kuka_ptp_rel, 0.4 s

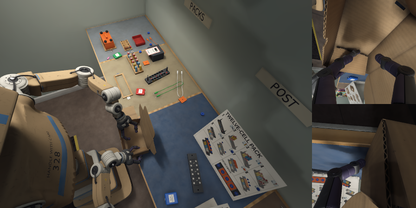R joints 28 12 -86 95 66 -77 -71, 413 -102 872, 66 -3 -75, 0 100 -5, 35, tips 0 -4 143, 0 48 150. L joints 66 17 -77 90 -65 -23 -7, 413 19 940, 18 -43 -88, 92 40 -1, 46, tips 0 31 146, 0 -31 147. Torso joints 602. Base. Camera 382 -319 1869, 24 44 -86, 90 -43 3

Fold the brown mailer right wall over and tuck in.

R: PTP_REL {A1 3.59, A2 -2.40, A3 -4.99, A4 -2.63, A5 5.41, A6 -4.57, A7 0.14}
R: GRIP(40.0)
R: SET_thumb({thumb_x 0.0, thumb_y -4.9, thumb_z 2.7})
R: SET_index({index_x 0.0, index_y 9.5, index_z -1.7})
L: PTP_REL {A1 -1.84, A2 -5.40, A3 -4.33, A4 -12.37, A5 -0.04, A6 -1.81, A7 0.51}
